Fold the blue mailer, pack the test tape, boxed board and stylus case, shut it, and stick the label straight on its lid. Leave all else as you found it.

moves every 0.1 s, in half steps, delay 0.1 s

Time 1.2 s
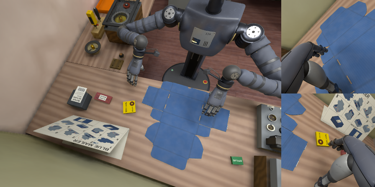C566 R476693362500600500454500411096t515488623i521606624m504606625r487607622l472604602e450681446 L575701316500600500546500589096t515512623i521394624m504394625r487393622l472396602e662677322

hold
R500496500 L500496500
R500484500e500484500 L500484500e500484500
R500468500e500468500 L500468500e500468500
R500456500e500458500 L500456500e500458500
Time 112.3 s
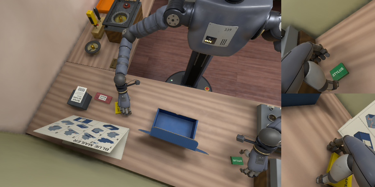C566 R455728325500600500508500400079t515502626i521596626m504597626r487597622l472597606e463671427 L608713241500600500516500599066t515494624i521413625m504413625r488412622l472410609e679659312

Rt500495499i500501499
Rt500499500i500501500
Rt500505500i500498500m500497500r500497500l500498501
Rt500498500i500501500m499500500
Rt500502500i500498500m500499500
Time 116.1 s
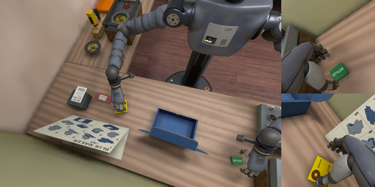C566 R450708326500600500509500400087t515496625i521598626m504598625r487598622l472598606e457661428 L608713241500600500516500599066t515494624i521413625m504413625r488412622l472410609e679659312

R478510501500498500500m500503500
R478510501500498500500t500496499i500504499m500505500r500504500l499505498
R478512501500498500500m500503500
R480510502500498500500t501496499i500503499m500504500r500504500l500503498
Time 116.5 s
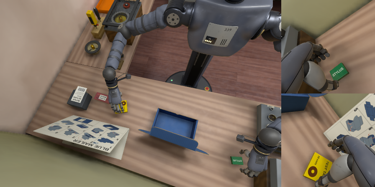C566 R445711326500600500511500401096t515491624i521603625m504604626r487604622l472602604e457662426 L608713241500600500516500599066t515494624i521413625m504413625r488412622l472410609e679659312

R483508502500498500500i500502499
R486508501
hold
R497502501
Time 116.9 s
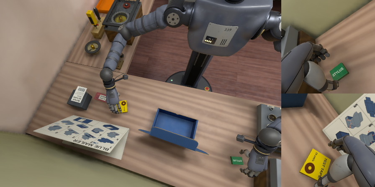C566 R441712326500600500512500401096t515488623i521603625m504606626r487607622l473602604e458663426 L608713241500600500516500599066t515494624i521413625m504413625r488412622l472410609e679659312

hold
hold
R500514500
R500530500t500501500m500499500
R500542500
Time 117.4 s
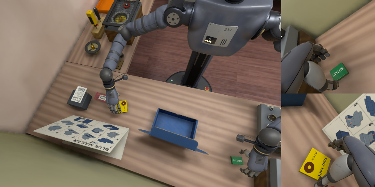C566 R441714326500600500512500401096t515488623i521602625m504606626r487607622l473602604e458664425 L608713241500600500516500599066t515494624i521413625m504413625r488412622l472410609e679659312

R500548500t500502501i500502500m500498500r500498500l499502499
R502546501
R500538500i500501500m500498500r500497500l499501500
R500528500
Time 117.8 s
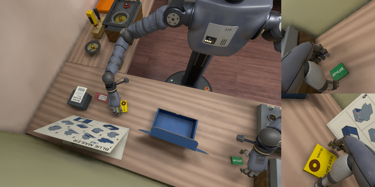C566 R441723326500600500512500401096t515490623i521603625m504605625r487605622l472603603e460668424 L608713241500600500516500599066t515494624i521413625m504413625r488412622l472410609e679659312

R500518500
hold
hold
Rt500503501i500499500m500497500r500498499l500499501
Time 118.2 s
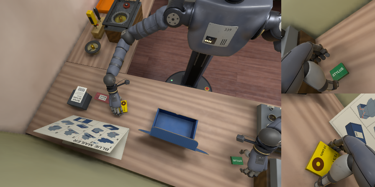C566 R441728326500600500512500401096t515490624i521602625m504604625r487603622l472603603e461670424 L608713241500600500516500599066t515494624i521413625m504413625r488412622l472410609e679659312

Rt500506502i499500500m500499500l500498501
Rt500502501i500500499m500498500l500499500
Rt500504501i500502499l500499500
Rt500509501i500498500m500498500
